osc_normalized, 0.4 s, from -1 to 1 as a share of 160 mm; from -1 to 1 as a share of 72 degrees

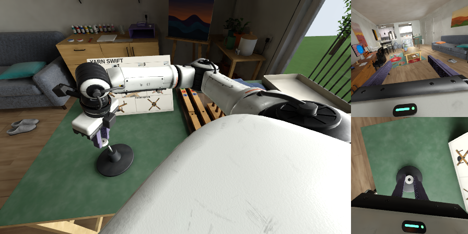R 499 -159 140, 31 11 -95, 32 -95 -1, 28. L 2 657 388, 90 42 -7, 42 -91 0, 128. Base. Head -55 44. Camera 117 -67 538, 41 -59 -69, -82 -57 0

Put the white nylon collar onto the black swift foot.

[0.015, -0.025, -0.040, 0.000, 0.000, 0.000, 0.99, 0.000, 0.000, 0.000, 0.000, 0.000, 0.000, -1.00, 0.000, 0.000, 0.000, 0.000, 0.000]
